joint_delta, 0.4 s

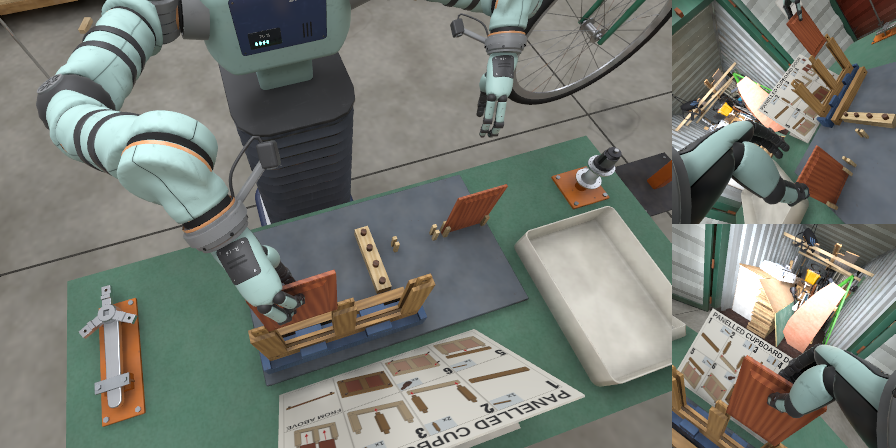R joints 95 44 -53 63 100 -85 69, 663 -113 385, 2 33 -94, 100 1 3, 7, tips 13 28 104, 18 48 105, 4 48 106. L joints 19 71 12 133 99 -93 54, 416 299 280, 18 -6 -98, -92 34 -19, 46, tips 13 -10 105, 18 -69 105, 3 -69 105. Torso joints 291. Base. Camera 814 -98 832, -44 12 -89, 29 96 -2

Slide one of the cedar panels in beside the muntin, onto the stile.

R491502498509493508504493t500513496i499492497m500494497 L500500500500500500500501i500500500m500500500 B500500500
